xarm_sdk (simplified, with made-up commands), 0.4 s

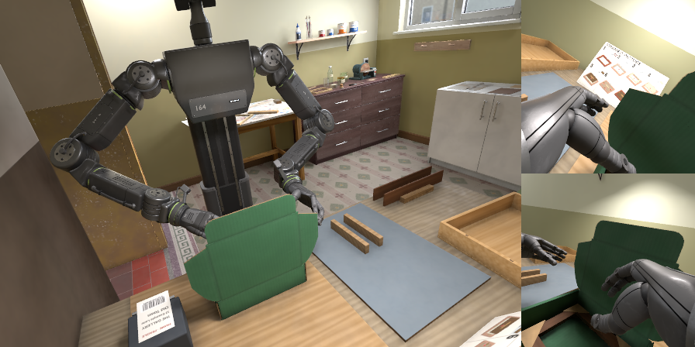R 443 -110 998, 12 64 -76, 84 35 42, 35, tips 12 16 104, 20 63 105, 5 63 105, -9 34 55, -18 33 50. L 483 93 998, 69 -64 -35, -68 -73 0, 81, tips 12 10 103, 18 -88 105, 3 -90 105, -11 -90 102, -24 -87 86. Base. Camera 1050 -178 1442, -86 27 -43, 35 93 -13
right.set_servo_cartesian([443.4, -110.0, 998.2, 151.2, -29.4, 128.0])
right.set_gripper_position(365)
right.move_thumb(12.5, 15.9, 104.4)
right.move_index(20.2, 63.3, 105.4)
right.move_middle(5.3, 62.9, 105.2)
right.move_ring(-8.6, 33.8, 55.3)
right.move_little(-18.3, 32.8, 50.2)
left.set_servo_cartesian([483.2, 92.8, 998.3, 179.7, -69.8, -42.5])
left.set_gripper_position(850)
left.move_thumb(12.5, 10.3, 103.2)
left.move_index(17.9, -87.7, 104.7)
left.move_middle(3.2, -89.7, 105.3)
left.move_ring(-10.7, -89.8, 102.2)
left.move_little(-23.6, -86.8, 86.4)
base.move(0.0, 0.0, 0.0)

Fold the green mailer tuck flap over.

right.set_servo_cartesian([456.7, -93.3, 1030.7, 139.2, -20.4, 118.0])
right.set_gripper_position(368)
right.move_thumb(12.6, 15.7, 104.4)
right.move_index(20.2, 63.5, 105.4)
right.move_middle(5.5, 62.9, 105.0)
right.move_little(-17.2, 32.9, 49.8)
left.set_servo_cartesian([483.4, 92.8, 998.2, 179.5, -69.8, -42.3])
left.move_thumb(12.6, 9.6, 103.2)
left.move_index(18.0, -88.3, 104.3)
left.move_middle(3.3, -89.9, 105.2)
left.move_ring(-10.8, -89.8, 102.2)
left.move_little(-23.9, -87.6, 85.9)
base.move(0.0, 0.2, 0.0)
